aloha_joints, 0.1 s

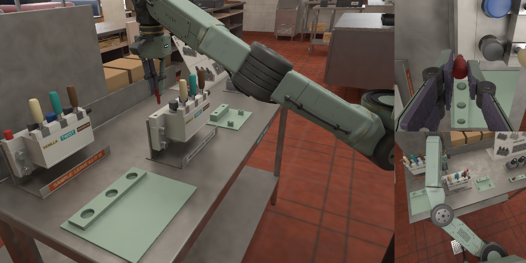R joints -48 121 85 54 67 111 -110, 791 165 214, 0 0 -100, -99 -13 0, 16. Torso joints 618. Base. Camera 236 731 481, 53 -71 -47, -81 -58 -3
[-0.830, 2.105, 1.481, 0.940, 1.165, 1.937, -1.912, 0.13, 0.618, 0.000, 0.000, 0.000]

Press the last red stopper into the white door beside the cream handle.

[-0.900, 2.092, 1.473, 0.983, 1.165, 1.924, -1.884, 0.06, 0.618, 0.000, 0.000, 0.000]
